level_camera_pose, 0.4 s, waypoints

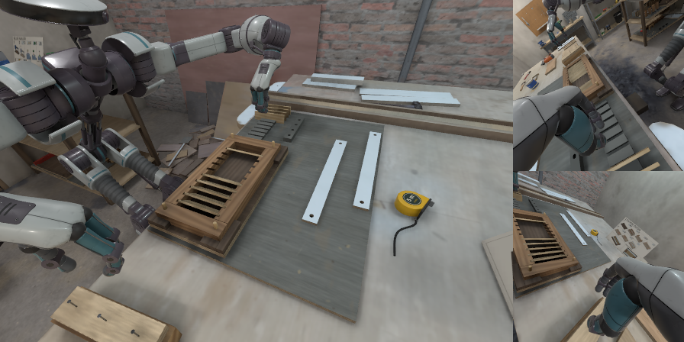R -302 341 197, 0 100 0, 100 0 8, 53, tips 21 21 153, 30 94 155, 6 95 155. L -4 415 878, 5 99 11, 43 -12 90, 12, tips 22 -41 153, 30 -74 155, 6 -74 154. Base. Camera 525, -5 65 76, 100 8 0
R425585299500600500600500508053t500500500i500500500m500500500 L499604470505599511543488590012t500500500i500500500m500500500 B500500500

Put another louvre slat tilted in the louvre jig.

L504611484500600500543500590011t499499500 B499500500
